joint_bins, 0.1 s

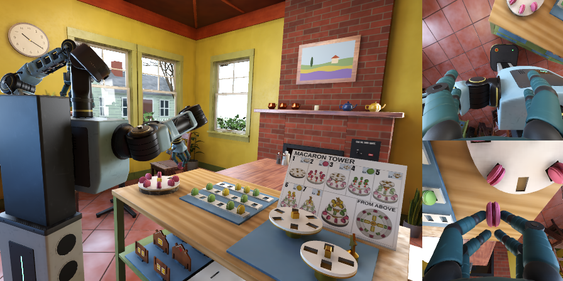R joints 110 17 -118 76 -86 68 161, 610 -98 134, 33 -9 -94, 24 97 -1, 18, tips 19 -16 131, 19 18 131, -19 10 129, -19 -10 129. L joints 170 52 -98 115 -18 115 -13, 179 182 453, 0 0 -100, 0 -100 0, 112, tips 19 66 131, 19 -66 131, -19 -66 131, -19 66 131. Torso joints 626. Base. Camera -514 -678 451, 93 34 -14, 35 -94 3

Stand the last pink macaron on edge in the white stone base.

121 117 129 116 128 127 128 9 128 128 128 128 128 128 128 128 128 128 128 128 128 128 128 128 128 128 128 255 128 128 128 128 128 128 128 128 128 128 128 128 128 128 128 128
